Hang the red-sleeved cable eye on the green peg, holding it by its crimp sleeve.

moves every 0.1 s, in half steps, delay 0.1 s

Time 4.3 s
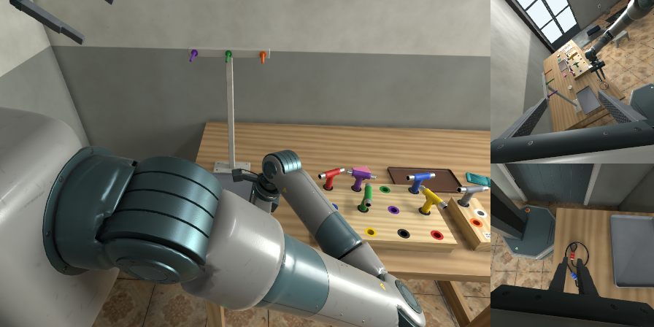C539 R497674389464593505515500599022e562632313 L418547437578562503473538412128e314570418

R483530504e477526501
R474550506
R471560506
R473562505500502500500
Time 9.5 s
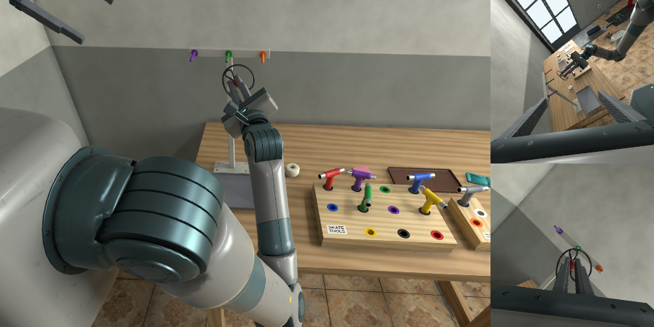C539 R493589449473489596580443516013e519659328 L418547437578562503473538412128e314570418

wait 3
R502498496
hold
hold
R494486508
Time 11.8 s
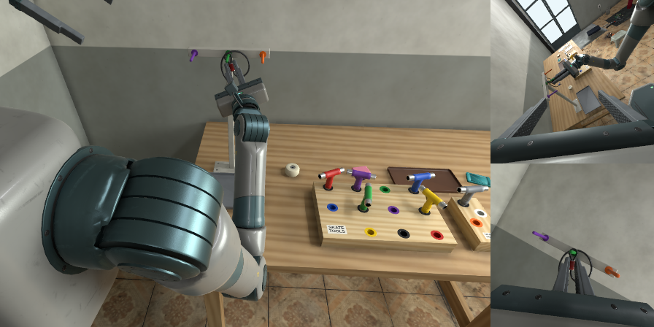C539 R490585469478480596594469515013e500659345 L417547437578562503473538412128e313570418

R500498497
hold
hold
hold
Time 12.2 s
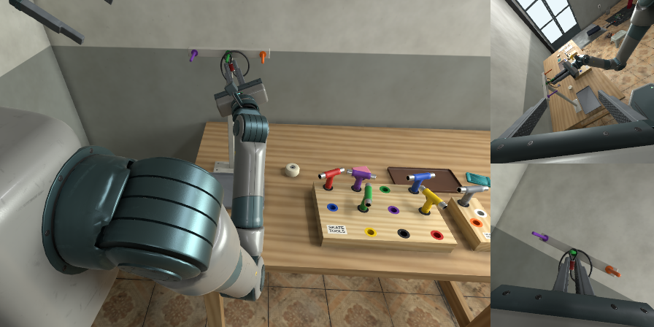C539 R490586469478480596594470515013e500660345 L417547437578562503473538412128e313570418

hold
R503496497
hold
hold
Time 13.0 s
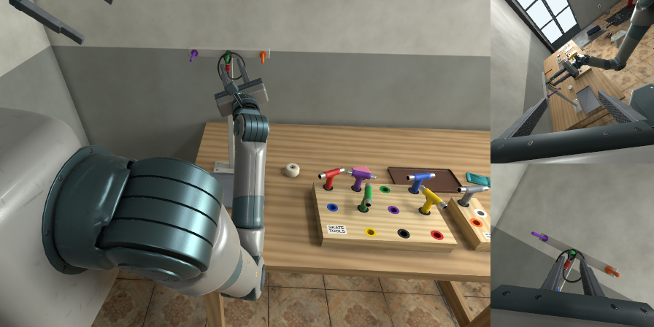C539 R490585469478480596594470515038e500659345 L417547437578562503473538412128e313570418

hold
hold
hold
R501498494
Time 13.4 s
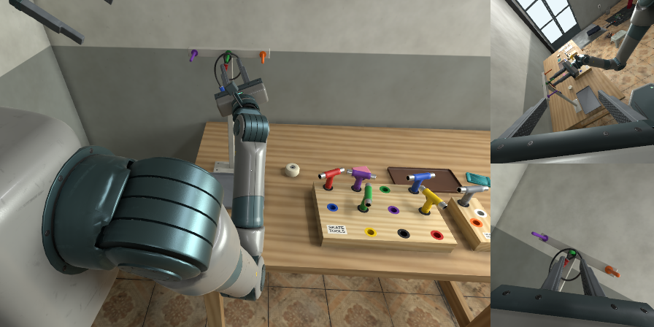C539 R490585469478480596594470515038e500659345 L418547437578562503473538412128e313570418

R500498482
R499498462
R498498439
R499500420
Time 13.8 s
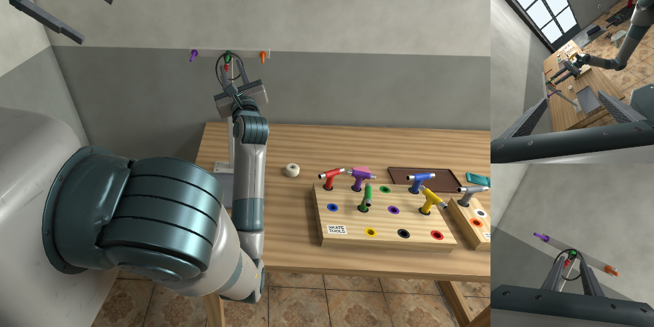C539 R490585465478480596594470515038e499661342 L418547437578562503473538412128e313570418

R499502405
R498504395
R497506393
R498506400
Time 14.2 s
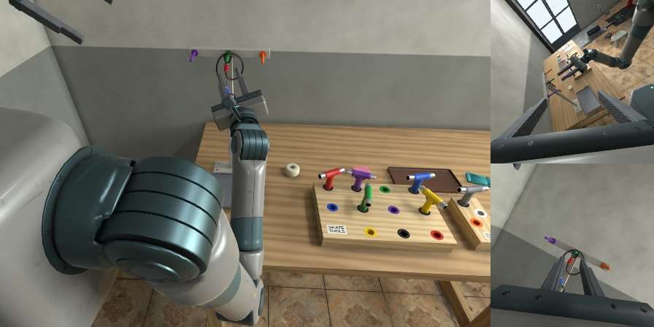C539 R489586449478480596594470515038e499665331 L417547437578562503473538412128e313570418

R498506416
R498504432
R500502456
R501500476
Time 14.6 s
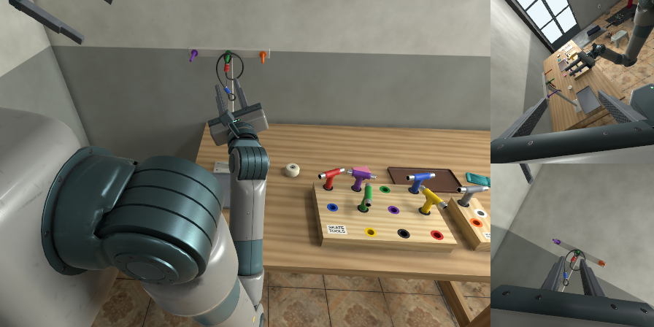C539 R489587437478480596594470515038e498667320 L418547437578562503473538412128e314570418

hold
hold
R500498497
hold
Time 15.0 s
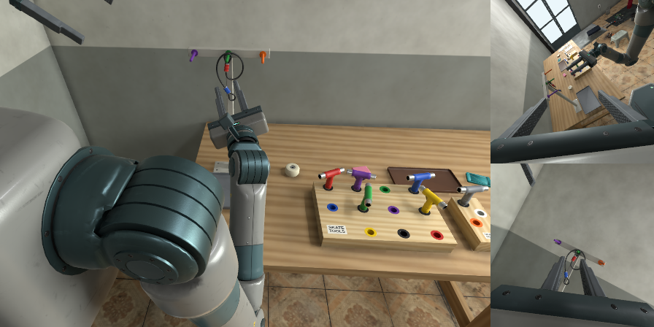C539 R489587437478480596594470515038e499667319 L418547437578562503473538412128e314570418

hold
hold
hold
hold
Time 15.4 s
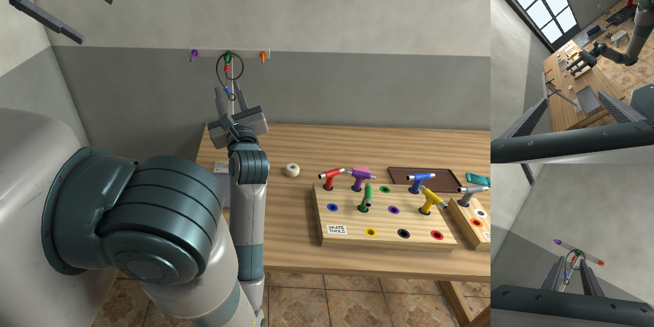C539 R489587437478480596594470515038e498667319 L418547437578562503473538412128e314570418

hold
hold
hold
hold
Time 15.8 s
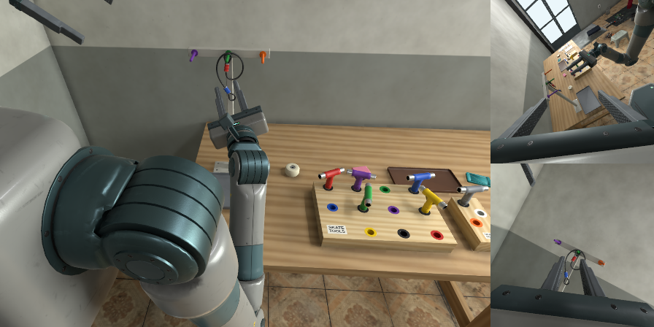C539 R489587437478480596594470515038e498667319 L418547437578562503473538412128e314570418

done
